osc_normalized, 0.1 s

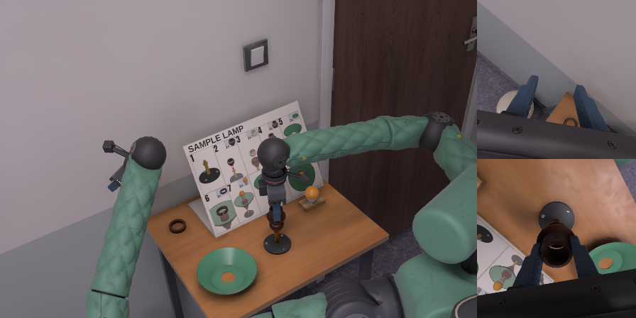R 515 335 136, 0 0 -100, -100 4 0, 38. L 562 755 285, 49 51 -71, 79 -61 10, 51. Camera -622 494 1220, 79 -5 -61, -11 -99 -7

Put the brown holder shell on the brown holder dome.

[0.000, 0.002, -0.006, 0.000, 0.000, 0.000, 0.99, 0.000, 0.000, 0.000, 0.000, 0.000, 0.000, 0.07]
